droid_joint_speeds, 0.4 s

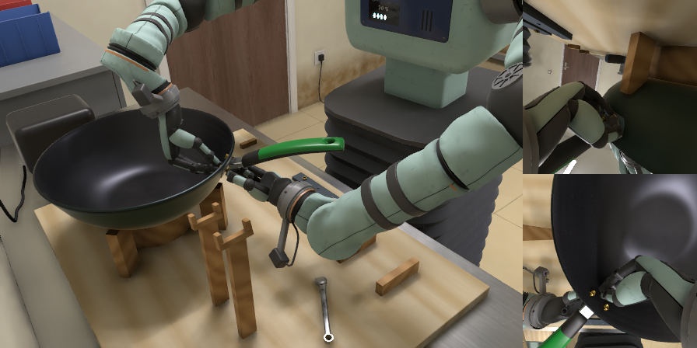R joints 74 38 -61 73 134 -103 132, 498 -47 1006, -51 72 -46, 30 -36 -88, 0, tips 11 38 103, 18 44 105, 4 44 105. L joints 78 37 -112 82 -104 -66 96, 485 -36 997, 54 -73 42, 66 68 32, 0, tips 15 -29 90, 16 -46 91, 6 -37 60. Torso joints 302. Base. Camera 831 484 1397, -52 -65 -56, -75 66 -7

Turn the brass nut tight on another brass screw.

[0.00, 0.00, 0.00, 0.00, 0.00, 0.00, 0.00, 1.00, 0.000, 0.000, 0.000, 0.000, 0.000, 0.000, 0.000, 0.000, 0.000, 0.01, 0.14, 0.09, 0.36, 0.22, 0.71, -1.59, 1.00, 0.001, -0.006, -0.003, 0.003, 0.006, -0.003, 0.000, 0.000, -0.008, 0.000, 0.000, 0.000, 0.000]
